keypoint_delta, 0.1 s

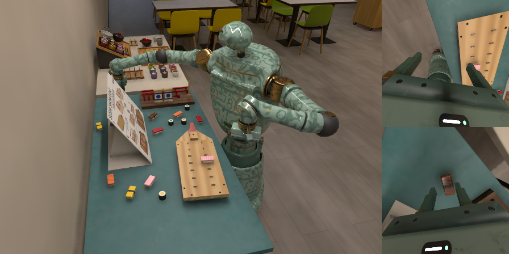R -449 894 1646, -1 100 0, 39 0 92, 46. L 222 736 888, 0 100 0, -96 0 29, 110. Base. Camera 1713, 1 57 82, 100 -1 0

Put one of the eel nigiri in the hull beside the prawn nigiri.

R500503499500499500500499500 L500500500 B500500500
